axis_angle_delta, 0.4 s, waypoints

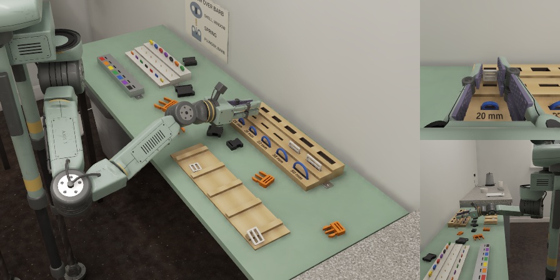R 753 -80 71, 93 29 -20, 30 -95 0, 26. Base. Camera 306 -1285 901, 21 77 -60, 97 -26 0

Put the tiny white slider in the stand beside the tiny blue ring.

position: 0.0 0.0 -0.6; rotation: -0.96 0.29 -0.02 0.5; gripper: 1.8
base: 0.0 0.0 0.0
